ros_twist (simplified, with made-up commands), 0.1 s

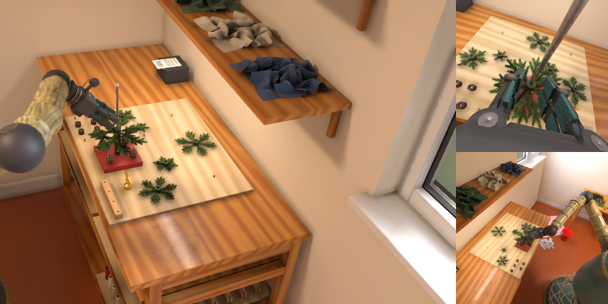R 701 94 1013, 68 19 -71, 27 -96 0, 38. Camera 699 -1456 2084, 21 77 -61, 98 -18 12

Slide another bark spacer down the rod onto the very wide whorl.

twist: {linear: {x: -0.166, y: 0.102, z: -0.017}, angular: {x: 0.01, y: 0.00, z: -0.14}}
gripper: {position: 0.038}
